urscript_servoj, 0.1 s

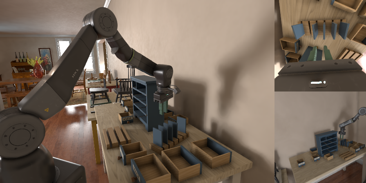R joints -65 50 64 6 59 88, 360 552 958, -4 13 -99, -43 -90 -10, 24. Torso joints 488. Base. Camera 533 -232 1252, -38 90 -21, 93 37 -4
servoj([-1.1414, 0.8752, 1.1243, 0.1116, 1.0380, 1.5272])
rq_move(199)
set_torso([0.488])
set_base([0.000, 0.000, 0.0000])

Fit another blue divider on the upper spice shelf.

servoj([-1.0516, 0.9726, 0.9373, 0.2227, 1.2173, 1.4528])
set_base([0.000, 0.000, -0.0003])
